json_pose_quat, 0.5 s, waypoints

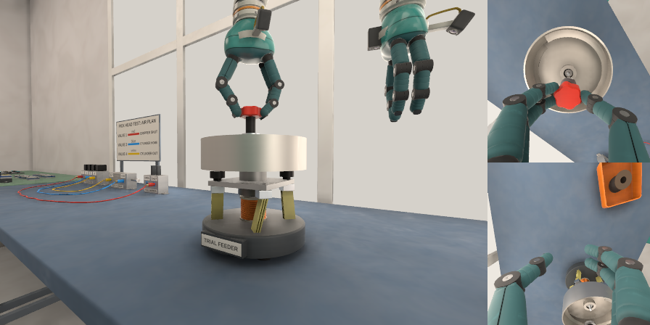R 560 -204 226, 1 -1 -100, -96 28 -1, 48, tips 0 -33 146, 12 32 146, -12 32 146. L 579 38 234, 0 -1 -100, -31 95 -1, 31, tips 0 25 145, 12 -23 146, -12 -24 146. Base. Camera 187 9 146, 99 10 -2, 10 -99 0
{"right": {"position": [0.560, -0.204, 0.226], "rotation": [0.000, -0.601, 0.799, -0.005], "gripper": 0.048, "thumb": [0.000, -0.033, 0.146], "index": [0.012, 0.032, 0.146], "middle": [-0.012, 0.032, 0.146]}, "left": {"position": [0.579, 0.038, 0.234], "rotation": [0.001, 0.157, -0.988, 0.004], "gripper": 0.031, "thumb": [0.000, 0.025, 0.145], "index": [0.012, -0.023, 0.146], "middle": [-0.012, -0.024, 0.146]}, "base": [0.000, 0.000, 0.000]}

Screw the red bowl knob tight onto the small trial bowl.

{"right": {"position": [0.560, -0.204, 0.225], "rotation": [-0.001, -0.601, 0.799, -0.005]}, "left": {"position": [0.568, 0.034, 0.217], "rotation": [0.000, 0.236, -0.972, 0.003], "gripper": 0.016, "thumb": [0.000, 0.002, 0.136], "index": [0.012, -0.005, 0.140], "middle": [-0.012, -0.005, 0.140]}}
